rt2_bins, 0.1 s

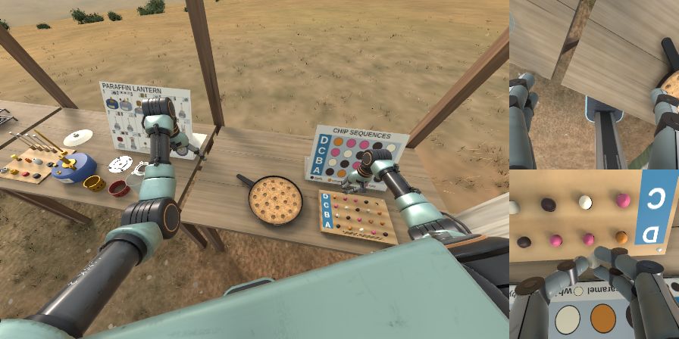R 427 -555 85, 0 0 -100, 41 91 0, 5, tips 0 -15 144, 12 8 146, -12 6 146. L 628 150 267, 0 0 -100, 0 -100 0, 126, tips 0 75 145, 12 -74 147, -12 -74 147. Base. Camera 127 -20 793, 59 -14 -79, -23 -97 0

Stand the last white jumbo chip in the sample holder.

0 119 112 128 128 128 128 255 128 128 128 128 128 128 128 129 129 128 128 128 128 128 128 0 128 128 128 128 128 128 128 128 128 128 128 128
